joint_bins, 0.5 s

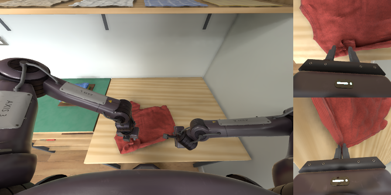R joints 78 56 -123 128 -40 -53 53, 357 -186 837, 43 0 -90, 90 0 43, 3. L joints 98 25 -126 122 -58 -10 -6, 326 97 874, 0 0 -100, -13 -99 0, 40. Torso joints 780. Base. Head 0 50. Camera 132 -1 1487, 64 0 -77, 0 -100 0

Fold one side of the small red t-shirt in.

128 128 128 128 128 128 128 1 121 133 134 130 123 123 175 99 128 128 128 128 128 128
